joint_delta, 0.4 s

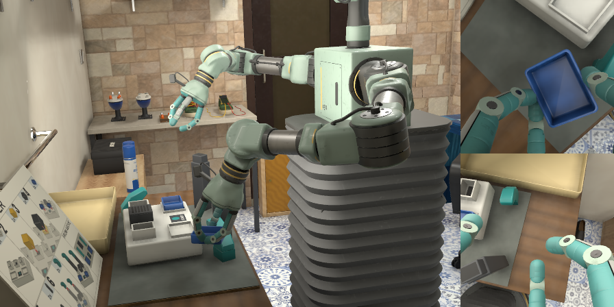R joints 96 58 -85 127 -139 91 -27, 522 -231 1038, 57 13 -81, -21 -93 -30, 58, tips 0 -73 146, 17 10 146, -16 10 146. L joints 76 65 -86 116 -135 75 -75, 510 302 884, 40 -14 -91, -34 -94 0, 34, tips 0 60 146, 6 -5 146, -6 -5 146. Torso joints 349. Base. Camera 615 1320 1334, -16 -96 -25, -98 18 -5

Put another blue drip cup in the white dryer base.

R500500500500500500500501t500500500i500500500m501500500 L548423494368703477114485t500485500i489509493m511509491 B500500500
